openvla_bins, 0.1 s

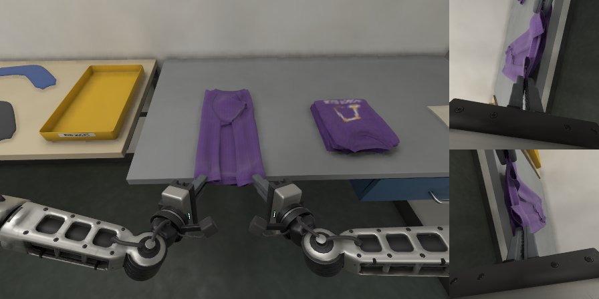R 80 77 529, -40 -46 79, -1 -87 -50, 3. L -55 79 527, 37 -47 80, 1 87 50, 6. Base. Head 0 49. Camera 1302, 0 -66 -75

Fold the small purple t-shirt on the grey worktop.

128 126 121 118 128 128 2 128 125 121 118 128 128 17 128 128 128 128 128
